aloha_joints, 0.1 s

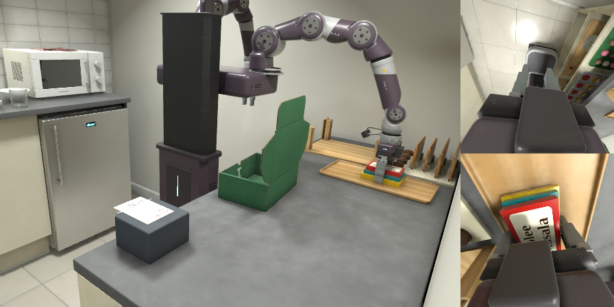R joints 77 70 16 70 0 24 17, 164 -631 21, 0 0 -100, -100 6 0, 84. L joints -11 43 19 99 2 21 10, 434 113 142, -3 0 -100, 1 -100 0, 34. Torso joints 873. Base. Camera -1066 -829 443, 78 54 -31, 58 -81 5
[-0.189, 0.744, 0.332, 1.724, 0.031, 0.373, 0.169, 0.36, 1.340, 1.217, 0.279, 1.228, -0.005, 0.414, 0.298, 0.89, 0.873, 0.000, 0.000, 0.000]

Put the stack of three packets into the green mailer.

[-0.188, 0.744, 0.332, 1.724, 0.032, 0.372, 0.166, 0.36, 1.336, 1.121, 0.294, 1.305, 0.000, 0.414, 0.293, 0.87, 0.874, 0.000, 0.000, 0.000]
